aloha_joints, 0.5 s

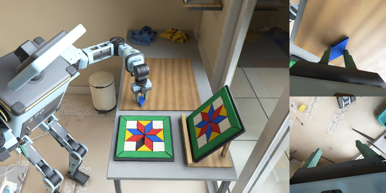R joints 149 72 -77 129 -57 112 -103, 332 -317 251, 0 0 -100, 20 98 0, 110. L joints 98 79 -67 115 86 -92 -2, 432 419 32, 0 0 -100, 62 79 0, 39. Torso joints 329. Base. Camera 977 -474 988, -38 64 -67, 86 51 0
[1.711, 1.376, -1.161, 2.015, 1.496, -1.602, -0.042, 0.35, 2.596, 1.252, -1.346, 2.255, -1.003, 1.963, -1.804, 1.00, 0.329, 0.000, 0.000, 0.000]

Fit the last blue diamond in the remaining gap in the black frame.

[1.817, 1.257, -1.175, 1.998, 1.520, -1.696, -0.007, 0.30, 2.597, 1.252, -1.346, 2.253, -1.003, 1.964, -1.806, 1.00, 0.328, 0.000, 0.000, 0.000]
